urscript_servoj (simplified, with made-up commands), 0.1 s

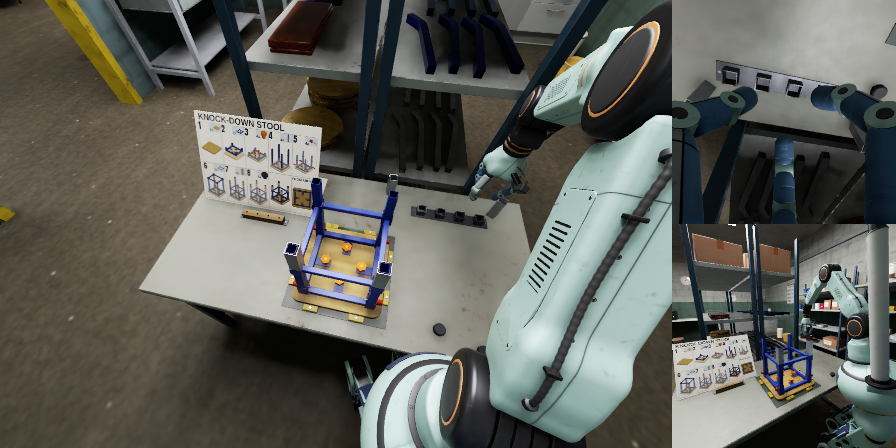R joints 37 27 95 7 51 -89, 407 -310 243, 1 0 -100, 67 74 1, 49, tips 0 -32 146, 29 16 147, -28 17 147. Torso joints 267. Base. Camera 42 195 783, 54 -12 -84, -21 -98 0
servoj([0.6441, 0.4706, 1.6642, 0.1224, 0.8854, -1.5520])
rq_move(166)
set_thumb([0.000, -0.032, 0.146])
set_index([0.029, 0.016, 0.147])
set_middle([-0.028, 0.017, 0.147])
set_torso([0.267])
set_base([0.000, 0.000, 0.0000])

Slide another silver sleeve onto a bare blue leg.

servoj([0.6544, 0.4983, 1.6371, 0.1242, 0.8866, -1.5547])
set_thumb([0.000, -0.033, 0.147])
set_index([0.029, 0.017, 0.146])
set_middle([-0.029, 0.016, 0.146])
set_base([0.000, 0.000, -0.0001])
